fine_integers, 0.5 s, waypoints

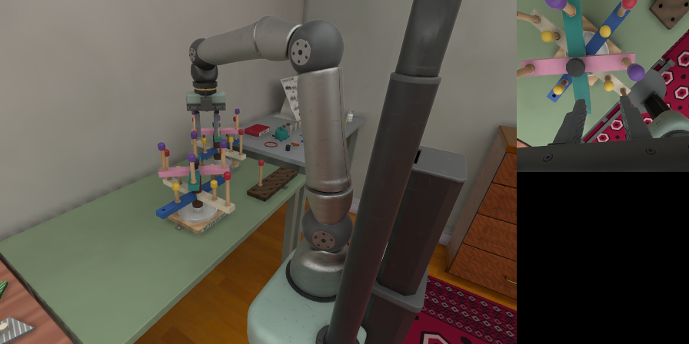R 471 -70 331, 0 0 -100, -71 -71 0, 40. Base. Camera -98 526 618, 48 -75 -46, -83 -55 4
47127,-6965,33077,-29013,12032,40,4022,0,0,0

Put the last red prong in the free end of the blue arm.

46521,-24434,26965,-29020,12052,54,4022,0,9,0
